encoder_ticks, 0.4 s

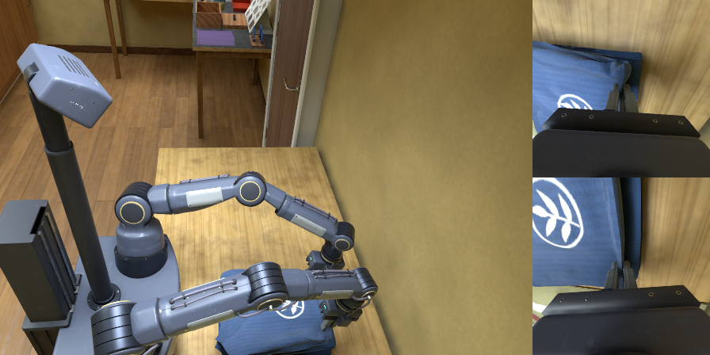R joints -11 78 -10 37 -7 82 -78, 615 -100 86, -25 0 -97, 97 1 -25, 8. L joints -7 80 12 36 -29 85 -68, 612 69 85, -25 0 -97, 97 1 -25, 7. Torso joints 580. Base. Camera 250 -688 1206, 16 74 -65, 99 -13 9
1921,2936,1932,2472,1965,2983,1155,8,1966,2958,2189,2455,1722,3014,1277,7,580,0,0,2048

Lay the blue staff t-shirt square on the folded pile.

1921,2938,1931,2464,1963,2977,1156,23,1962,2964,2188,2438,1720,3017,1274,22,580,0,0,2048
